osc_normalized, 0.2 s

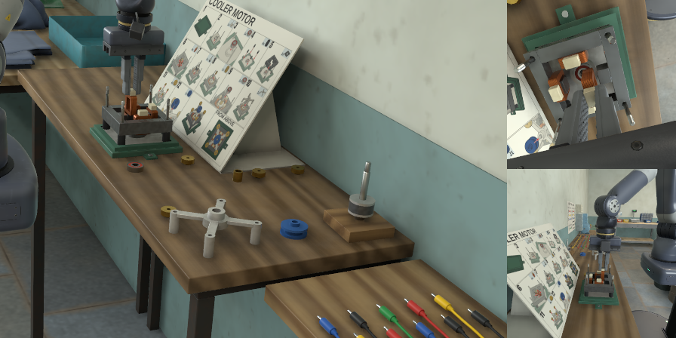R 427 244 939, 1 0 -100, -100 -1 -1, 11. Camera -128 -1303 1442, 45 81 -37, 89 -44 10

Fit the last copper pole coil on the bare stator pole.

[0.000, -0.001, -0.094, 0.000, 0.004, 0.000, 1.00]
